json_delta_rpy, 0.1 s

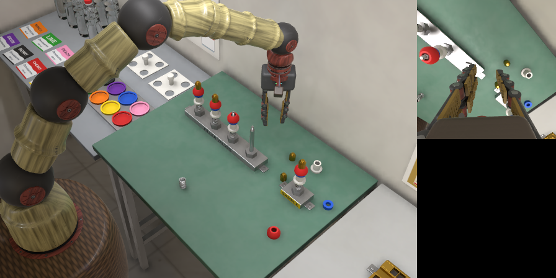R 735 -107 168, -1 0 -100, 72 -69 -1, 37. Base. Camera -88 -809 1203, 43 53 -73, 76 -65 -3

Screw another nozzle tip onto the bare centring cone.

{"arm": {"position": {"x": 7.2, "y": -12.9, "z": -17.4}, "rotation": {"roll": -0.1, "pitch": 0.1, "yaw": 7.2}}}
